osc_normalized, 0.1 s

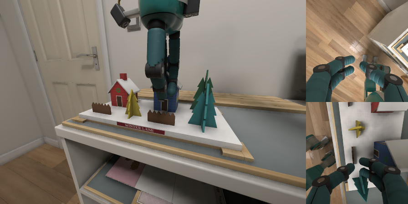R 358 -79 91, 10 -7 -99, 84 -53 13, 8, tips 0 -13 146, 12 12 147, -12 12 147. L 421 313 211, 0 0 -100, 12 -99 0, 9, tips 0 14 146, 12 -12 146, -12 -13 147. Base. Head -13 17. Camera 183 -20 124, 93 -21 -29, -22 -98 0

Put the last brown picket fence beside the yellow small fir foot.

[0.038, -0.138, 0.092, 0.012, 0.017, 0.001, 0.86, 0.000, 0.000, 0.000, 0.000, 0.000, 0.000, 0.000, 0.000, 0.000, 0.000, 0.000, 0.000, 0.000, 0.000, 0.000, 0.86, 0.000, 0.000, 0.000, 0.000, 0.000, 0.000, 0.000, 0.000, 0.000, 0.000, 0.000, 0.000, 0.000, 0.000]
